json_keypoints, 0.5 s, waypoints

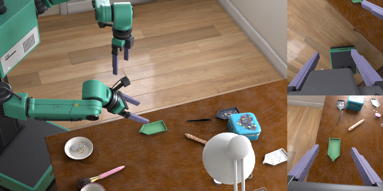R 655 -38 119, 53 53 -67, 71 -71 0, 80. L 512 88 185, 0 0 -100, 0 -100 0, 80. Camera 1002 -936 1198, -25 65 -72, 91 41 6
{"right": {"points": [591.8, -101.2, 199.2, 619.5, -2.6, 119.1, 690.1, -73.4, 118.9]}, "left": {"points": [512.3, 88.5, 305.1, 512.2, 38.5, 185.1, 512.0, 138.5, 185.1]}}

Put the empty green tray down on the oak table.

{"done": true}
